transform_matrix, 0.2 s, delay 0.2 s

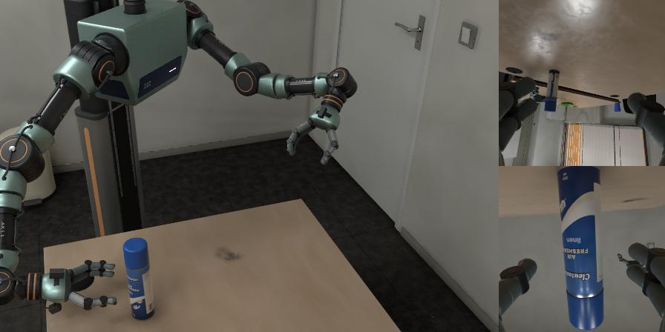R 361 -603 838, 74 64 -20, -65 76 0, 88, tips 0 -53 146, 12 52 147, -12 52 147. L 637 -46 983, -12 -76 -64, 99 -15 0, 88, tips 0 53 146, 12 -52 147, -12 -52 147. Camera 1082 -1342 1748, -37 77 -51, 90 44 1
right matrix: -0.155 -0.654 0.740 0.361 -0.129 0.756 0.641 -0.603 -0.979 0.004 -0.202 0.838; gripper: 0.088; thumb: 0.000 -0.053 0.146; index: 0.012 0.052 0.147; middle: -0.012 0.052 0.147
left matrix: 0.099 0.988 -0.118 0.637 0.637 -0.154 -0.755 -0.046 -0.764 -0.001 -0.645 0.983; gripper: 0.088; thumb: 0.000 0.053 0.146; index: 0.012 -0.052 0.147; middle: -0.012 -0.052 0.147

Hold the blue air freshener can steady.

right matrix: -0.155 -0.654 0.740 0.365 -0.129 0.756 0.642 -0.598 -0.979 0.004 -0.202 0.839; gripper: 0.082; thumb: 0.000 -0.046 0.146; index: 0.012 0.048 0.147; middle: -0.012 0.048 0.147
left matrix: 0.099 0.988 -0.118 0.636 0.637 -0.154 -0.755 -0.046 -0.765 -0.001 -0.644 0.984; thumb: 0.000 0.054 0.146
